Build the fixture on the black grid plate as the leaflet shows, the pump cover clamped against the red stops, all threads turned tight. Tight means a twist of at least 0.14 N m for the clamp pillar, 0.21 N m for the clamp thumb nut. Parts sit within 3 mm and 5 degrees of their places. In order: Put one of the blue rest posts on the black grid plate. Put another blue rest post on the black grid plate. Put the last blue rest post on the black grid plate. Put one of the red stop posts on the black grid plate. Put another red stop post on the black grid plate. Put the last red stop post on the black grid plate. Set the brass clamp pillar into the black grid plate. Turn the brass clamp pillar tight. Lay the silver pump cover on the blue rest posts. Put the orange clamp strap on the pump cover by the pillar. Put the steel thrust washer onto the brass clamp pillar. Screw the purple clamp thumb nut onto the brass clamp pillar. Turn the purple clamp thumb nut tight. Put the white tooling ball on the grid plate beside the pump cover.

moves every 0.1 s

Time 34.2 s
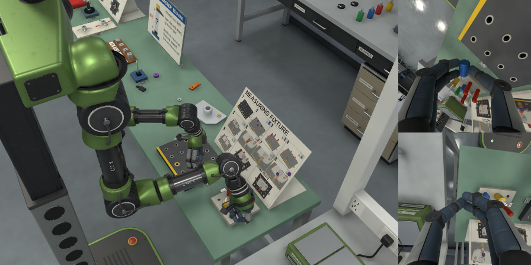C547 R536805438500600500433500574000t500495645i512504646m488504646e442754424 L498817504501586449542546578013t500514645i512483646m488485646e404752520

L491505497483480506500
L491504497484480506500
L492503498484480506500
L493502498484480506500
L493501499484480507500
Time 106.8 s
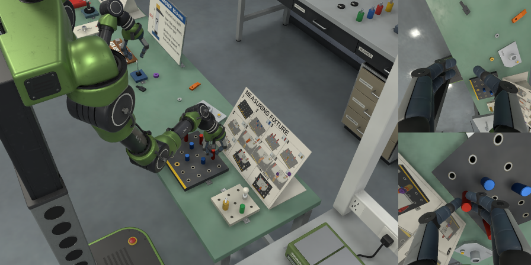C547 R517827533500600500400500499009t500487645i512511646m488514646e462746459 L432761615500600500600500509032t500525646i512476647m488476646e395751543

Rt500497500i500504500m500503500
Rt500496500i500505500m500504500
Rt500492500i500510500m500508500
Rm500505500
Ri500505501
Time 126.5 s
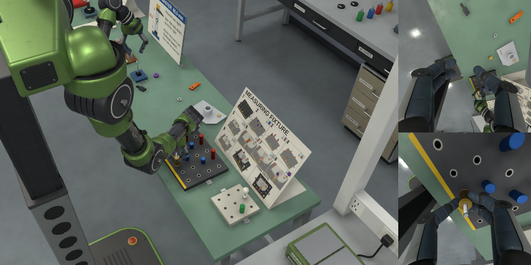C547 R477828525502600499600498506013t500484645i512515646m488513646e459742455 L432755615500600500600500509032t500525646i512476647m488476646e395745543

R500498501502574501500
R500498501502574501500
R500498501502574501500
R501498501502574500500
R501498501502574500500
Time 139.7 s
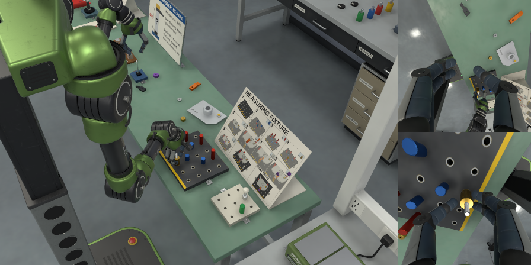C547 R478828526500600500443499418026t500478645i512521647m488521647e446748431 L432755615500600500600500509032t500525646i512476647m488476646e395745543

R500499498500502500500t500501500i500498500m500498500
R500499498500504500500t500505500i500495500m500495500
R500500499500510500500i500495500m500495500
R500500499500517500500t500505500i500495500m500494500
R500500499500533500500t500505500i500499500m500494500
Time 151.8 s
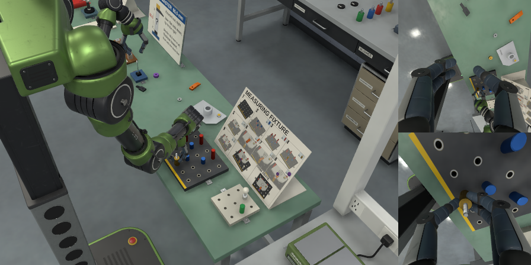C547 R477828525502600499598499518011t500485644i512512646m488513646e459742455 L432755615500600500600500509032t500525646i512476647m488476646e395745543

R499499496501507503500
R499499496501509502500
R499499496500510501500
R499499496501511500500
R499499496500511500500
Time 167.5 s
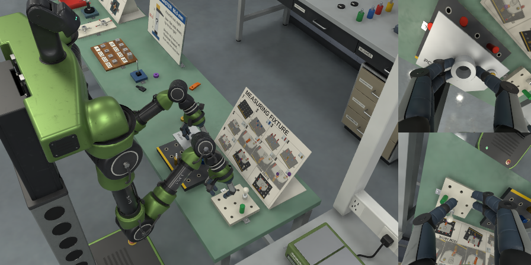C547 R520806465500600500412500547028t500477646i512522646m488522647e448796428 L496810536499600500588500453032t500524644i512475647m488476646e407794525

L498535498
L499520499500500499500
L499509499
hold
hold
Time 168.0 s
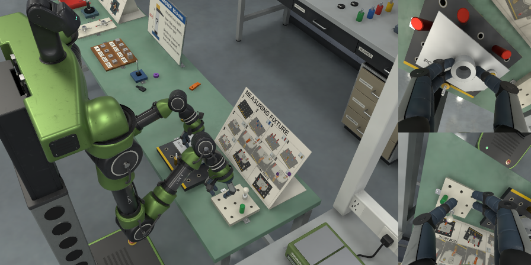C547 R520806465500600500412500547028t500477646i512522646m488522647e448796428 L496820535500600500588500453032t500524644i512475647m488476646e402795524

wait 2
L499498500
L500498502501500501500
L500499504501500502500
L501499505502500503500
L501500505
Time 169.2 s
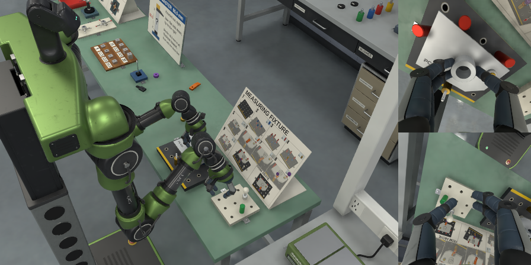C547 R520805465500600500412500547028t500477646i512522646m488522647e448796428 L497822538496600502589504454032t500524644i512475647m488476646e404794524

L499499499t500472488i500528489m500524490
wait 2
L499501499t500478492i500522493m500518494
Lt500492498i500508498m500506498
Lt500501500i500499500m500499500
L499500500t500502500i500498500m500498500
Lt500503500i500497500m500497500
L499500500t500504500i500497500m500496500
Lt500508500i500493499m500493500
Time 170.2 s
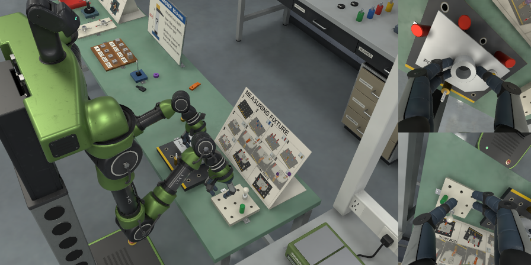C547 R520806465500600500412500547028t500477646i512522646m488522647e448796428 L497823538496600502588504454042t500529645i512470647m488471646e404794524

Lt500506500i500495499
Lt500504501
Li500499500
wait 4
L499497500
L499486500
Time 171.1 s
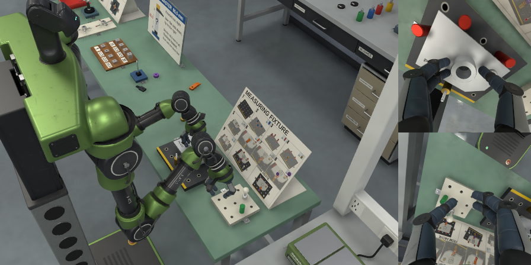C547 R520806465500600500412500547028t500477646i512522646m488522647e448796428 L497822538496600502588505454052t500535646i512466646m488466646e404794524

L498473502
L493460509
L486453518
L474460535499498499500
L462472550499497498500
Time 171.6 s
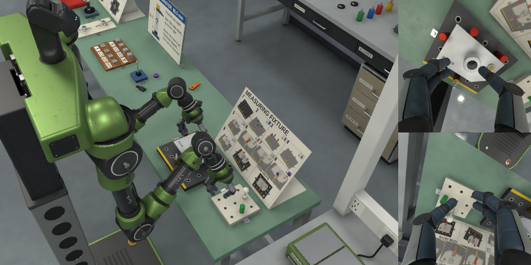C547 R520806465500600500412500547028t500477646i512522646m488522647e448796428 L492808544497600501589503454052t500535646i512466646m488466646e407794526

L453485562499496498500
L449493568499496498500
L448497569
L451498567500497499500
L458499556500497499500
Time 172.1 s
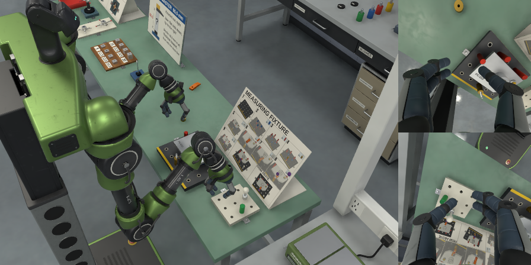C547 R520805465500600500412500547028t500477646i512522646m488522647e448796428 L474806570500600500591500459052t500535646i512466646m488466646e401794530

L467500544
L478500528500498500500
hold
hold
hold
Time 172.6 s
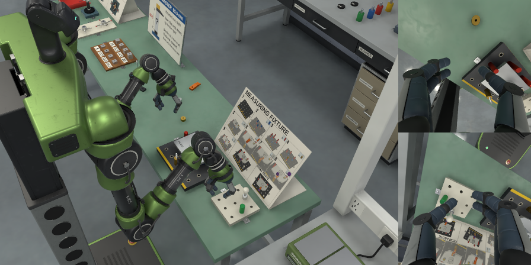C547 R520805465500600500412500547028t500477646i512522646m488522647e448796428 L467806579500600499592500460052t500535646i512466646m488466646e400794532

hold
hold
B500503500
B500513500
B500526500
B500540500
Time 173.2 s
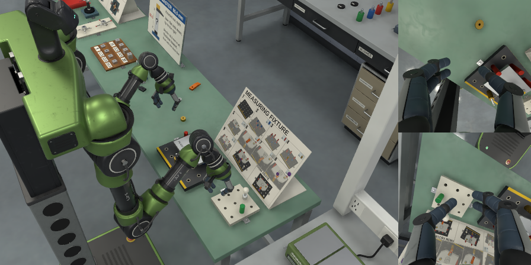C547 R517806470500600500412500547028t500477646i512522646m488522647e445796432 L464805584500600500592500460052t500535646i512466646m488466646e397794537

B500550500
B500558500
B500562500
B500562500
B500558500
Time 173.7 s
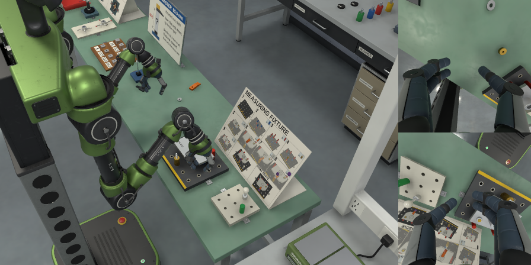C547 R501805498500600499412501547028t500477646i512522646m488522647e430796458 L447806612500600500592500460052t500535646i512466646m488466646e382794562

B500552501
B500542501
B500529500
B500515500
hold
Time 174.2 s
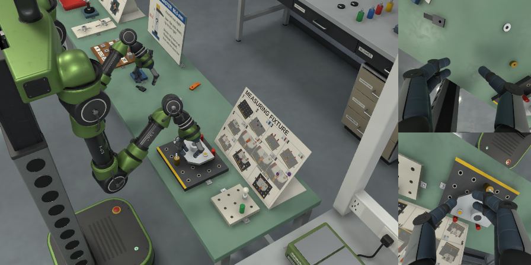C547 R492805513500600499412501547028t500477646i512522646m488522647e420796475 L439806627500600499592499461052t500535646i512466646m488466646e372794579

hold
hold
hold
hold
hold
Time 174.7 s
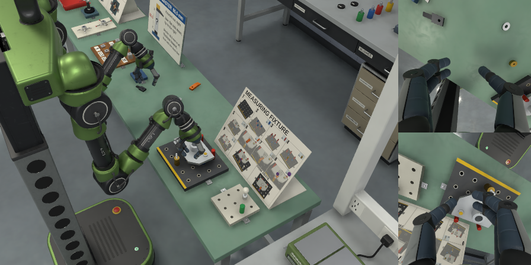C547 R493805512500600499412500547028t500477646i512522646m488522647e421796475 L439806626500600500592500461052t500535646i512466646m488466646e372794579

hold
hold
R500498498 L502500499
R501490496 L510503505500502500500
R504481491 L522508513500503500500
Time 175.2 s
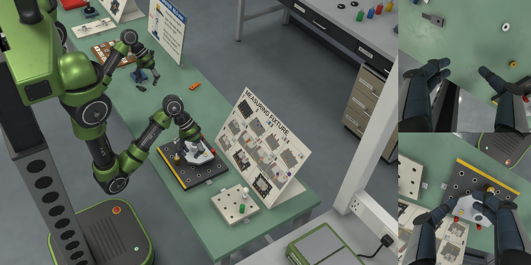C547 R493804512500600500412500547028t500477646i512522646m488522647e421796475 L440806626500600500592500460052t500535646i512466646m488466646e373794579

R512479479500502500500 L539514523500506500500
R520484464500504500500 L554520532500508500500
R529492448500506500500 L565524537501510500500
R535497436500507500500 L570526540501510499500
R539500428500508500500 L572526541501511499500
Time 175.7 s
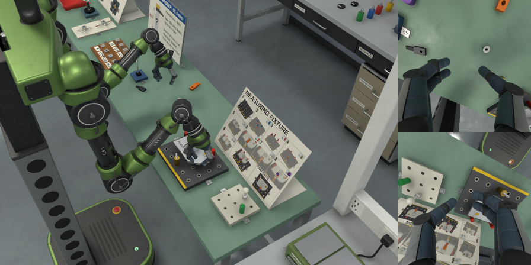C547 R503800496500600500415500552028t500477646i512522646m488522647e425795476 L462815639499600499587500450052t500535646i512466646m488466646e386789591

R540502425500508500500 L573526542501511499500
R540503426500508500500 L572527541501511499500
R538504429499507499500 L569527540501510499500
R532506440499506499500 L558526533501509499500
R525509452499505499500 L545525526501507499500
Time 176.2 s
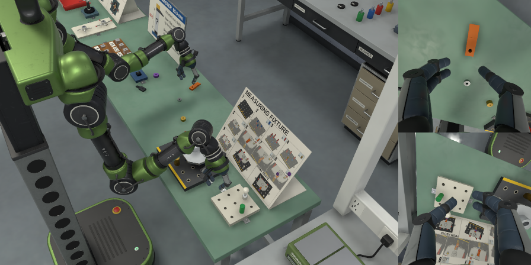C547 R518801470499600501420499560028t500477646i512522646m488522647e433794474 L488826655499600499579501439052t500535646i512466646m488466646e408772608

R516512467 L529522516
R509513479 L516519510
R504510489 L507513505
R501506495500501499500
hold
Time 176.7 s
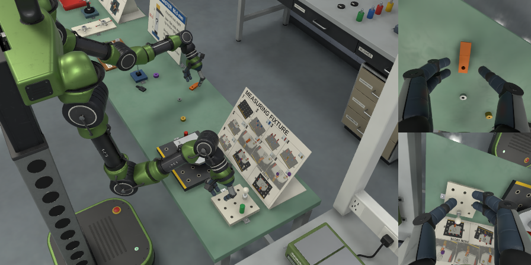C547 R521805463500600500421500562028t500477646i512522646m488522647e434794472 L494832658499600500577500437052t500535646i512466646m488466646e416762614

hold
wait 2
Lt500496500i500504500m500504500
Lt500495500i500510500m500510500
Lt500495500i500505500m500505500
Lt500495500i500505500m500505500
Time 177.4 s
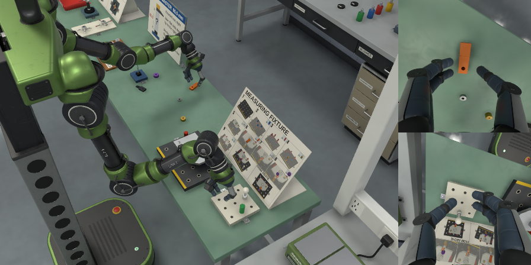C547 R521805463500600500422500562028t500477646i512522646m488522647e434794472 L495832658500600500577500437041t500531646i512472647m488473646e416762614

Lt500495500i500504500m500503500
Lt500496499
Lt500488496i500510498m500510498
Lt500496499i500503499m500502499
L499500499t500502501i500499500m500499500
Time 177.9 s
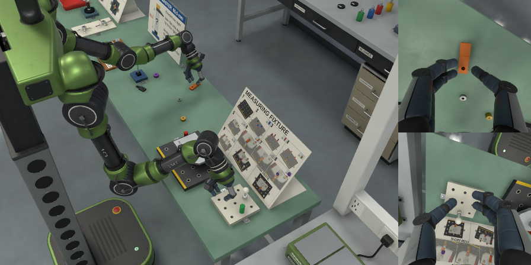C547 R521805463500600500422500562028t500477646i512522646m488522647e434794472 L495832658500600500577500437023t500520643i512480645m488480645e416762614

L499501500500501500500i500496501m500496501
L498503500
L498504500
L498506500500501499500
L499506500
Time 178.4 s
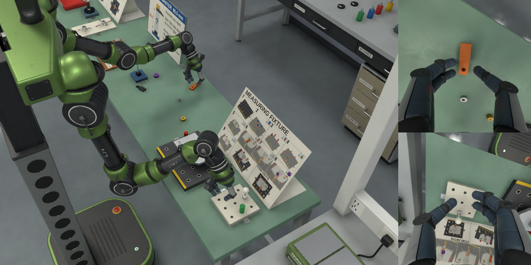C547 R521805463500600500422500562028t500477646i512522646m488522647e434794472 L494833659500600500577500436032t500525645i512476646m488476646e416761614

L499507500
L499506499500500500500
L498506499
L498506499
L499506500
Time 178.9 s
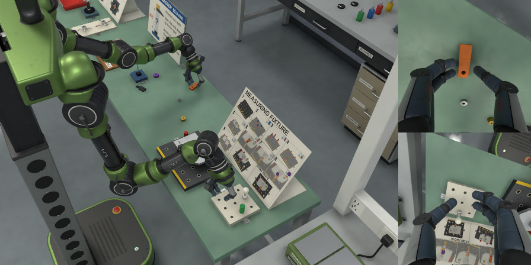C547 R521805463500600500422500562028t500477646i512522646m488522647e434794472 L494836659500600500577500436032t500525645i512476646m488476646e417760615

L499507499
L499506499
L499506499
L499506499
hold
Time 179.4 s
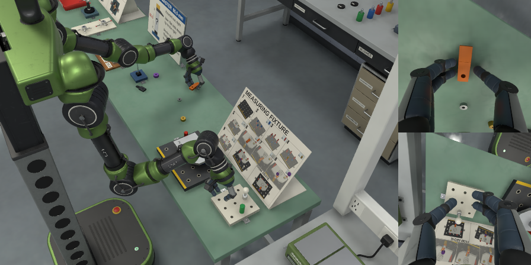C547 R521805463500600500422500562028t500477646i512522646m488522647e434794472 L495839659500600500577500436032t500525645i512476646m488476646e418758616

L498499499
hold
hold
hold
hold
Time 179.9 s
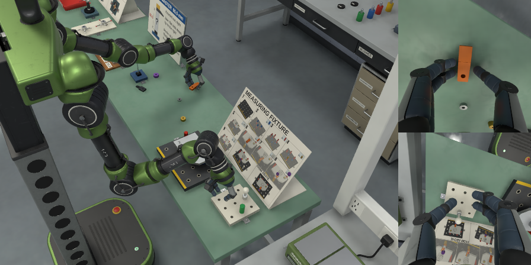C547 R521805463500600500422500562028t500477646i512522646m488522647e434794472 L495839659500600500577500436032t500525645i512476646m488476646e418759616

hold
Lt500498500i500502500m500502500
Lt500496500i500504500m500504500
L498499500i500504500
Lt500496500i500504500m500504500
Lt500496500i500504500m500504500
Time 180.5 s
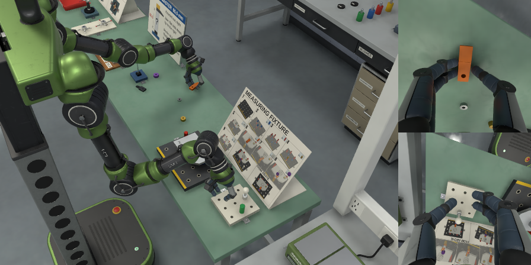C547 R521805463500600500422500562028t500477646i512522646m488522647e434794472 L494839659500600500577500436023t500521645i512481646m488481646e418759616

Lt500496500i500504500m500504500
Lt500496500i500504500m500504500
L499499499t500499500i500501500m500501500
Lt500494498i500504499m500504499
Lt500488495i500509497m500508497
L499498499t500485494i500511496m500511496
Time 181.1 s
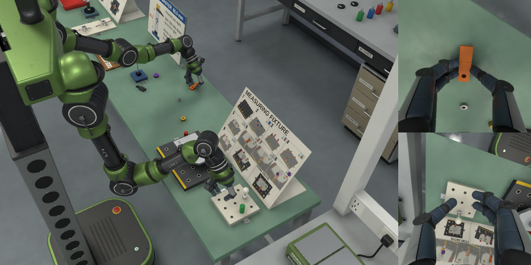C547 R521805463500600500422500562028t500477646i512522646m488522647e434794472 L494839659500600500577500436018t500518645i512483647m488483646e418759616

L498489497t500487495
L498477493t500487495i500512496m500512496
L497468479500501500500
L495464462500503500500
L492470441500504500500
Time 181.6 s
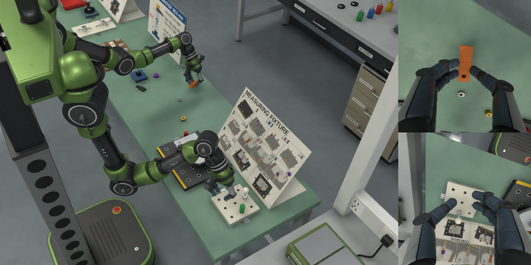C547 R521805463500600500422500562028t500477646i512522646m488522647e434794472 L494830652500600500576500434017t500517644i512483647m488483646e414766611

L490477426500505500500
L489483416500506500500
L488485412500506500500
L488487411499506500500
L488487411499506501500
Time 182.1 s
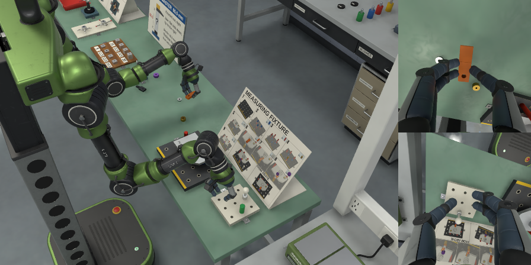C547 R521805463500600500422500562028t500477646i512522646m488522647e434794472 L491824621501600501571500429017t500517644i512483647m488483646e404781593

L489488411499506501500
L489487410499506501500
L489488411499506500500
L489487411499506500500
L488488412499506500500
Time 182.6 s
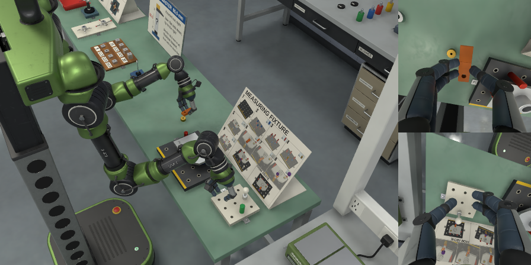C547 R521806463500600500422500562028t500477646i512522646m488522647e434794472 L487819586500600501565500424017t500517644i512483647m488483646e397788578

L488487411499506500500
L488488412500506500500
L488487412499506500500
L488487412499506500500
L488488412499506500500
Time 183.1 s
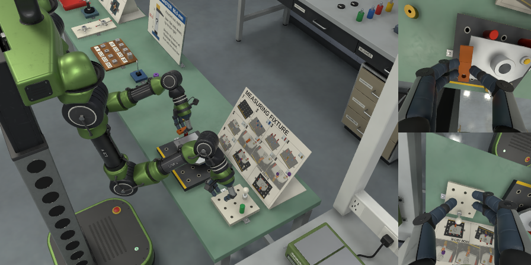C547 R521806463500600500422500562028t500477646i512522646m488522647e434794472 L483814552500600501558501419017t500517644i512483647m488483646e393790568

L489490418499505500500
L490494426499504500500
L492501444499503500500
L494508462
L496509479500502500500
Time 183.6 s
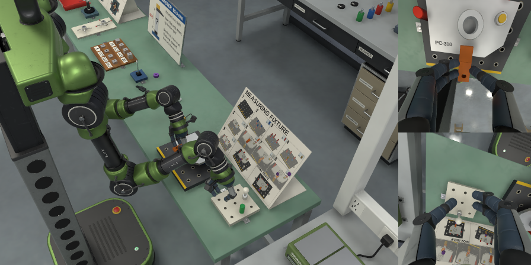C547 R521806463500600500422500562028t500477646i512522646m488522647e434794472 L481814528500600500555500416017t500517644i512483647m488483646e393790560

hold
hold
hold
L499499500499500499500
hold
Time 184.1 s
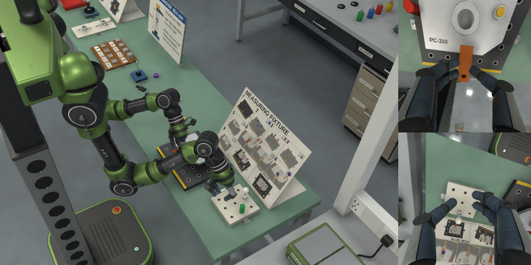C547 R521806463500600500422500562028t500477646i512522646m488522647e434794472 L481815527500600500554500416017t500517644i512483647m488483646e393790560

hold
L499499501500500500500
L499501501
L499503501
L499505501t500488496i500513495m500512495
L499505501
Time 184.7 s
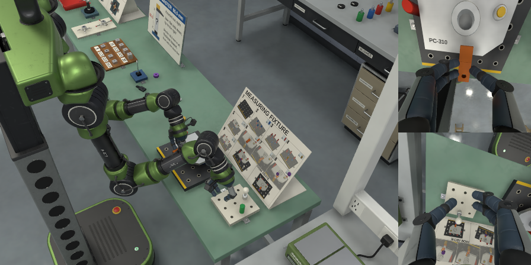C547 R521806463500600500422500562028t500477646i512522646m488522647e434794472 L481816527500600500554500416017t500517645i512483646m488483646e392790560

L499506500
L498506500
L498506500
L498506500
L499506500
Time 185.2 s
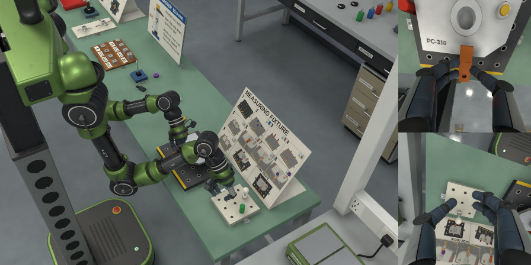C547 R521806463500600500422500562028t500477646i512522646m488522647e434794472 L481819527500600500554500416017t500518645i512484646m488484646e391790560

L499506500
L499506501500500500500
L499506501
L499506501
L499506500
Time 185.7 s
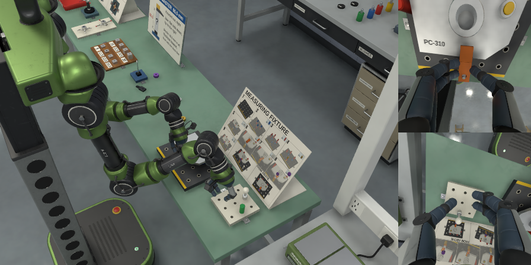C547 R521806463500600500422500562028t500477646i512522646m488522647e434794472 L481821527500600500554500416017t500518645i512484646m488484646e391791560

L498506500
L498506500
hold
L499502500
hold
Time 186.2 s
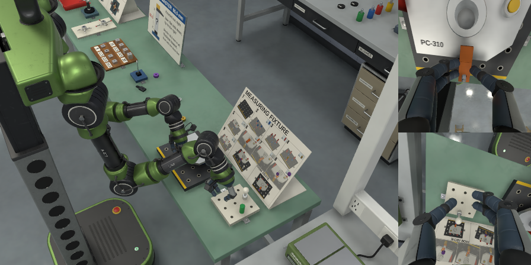C547 R521806463500600500422500562028t500477646i512522646m488522647e434794472 L481823527500600500554500416017t500518645i512484646m488484646e390791560

hold
Lt500489496i500510496m500509497
Lt500495499i500504499m500504499
Lt500501500i500499500m500499500
Lt500502500i500498500m500498500
Lt500503500i500497500m500497500
Lt500503500i500497500m500497500
Li500497500
Lt500502500i500497500m500497500
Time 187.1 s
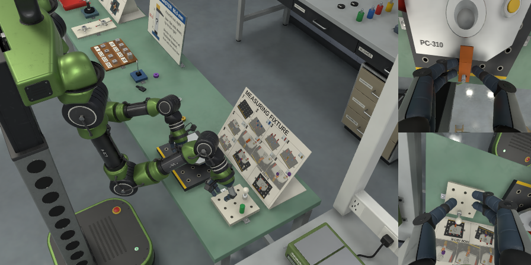C547 R521806463500600500422500562028t500477646i512522646m488522647e434794472 L481824527500600500554500416027t500522645i512479646m488479646e390791560

hold
Lt500501500
Lt500501500i500499500
L499491501
L499481501
L499469501
L499462500
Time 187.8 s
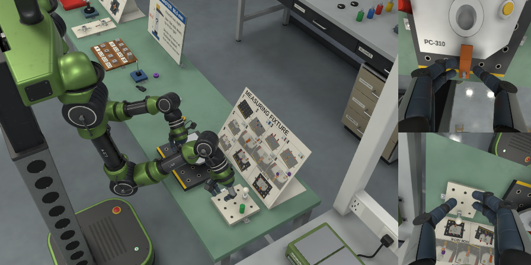C547 R521806463500600500422500562028t500477646i512522646m488522647e434794472 L481821527500600500554500416029t500524645i512477647m488478646e391790560

L499467500
hold
L498490500
hold
hold
